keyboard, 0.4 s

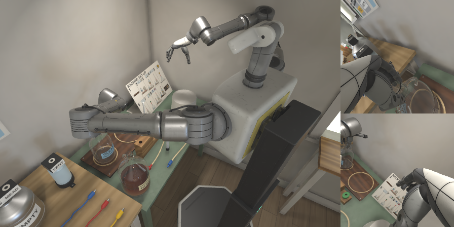R 47 587 1069, 0 100 0, -95 0 32, 104, tips 9 -10 133, 25 111 135, 6 113 135, -12 113 132. L -415 857 765, -1 100 1, 78 0 62, 27, tips 15 -31 134, 25 -73 135, 7 -75 135, -11 -68 131. Base. Camera 1107, 0 69 73, 100 0 0

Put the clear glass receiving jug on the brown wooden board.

L> a1 f7 x15
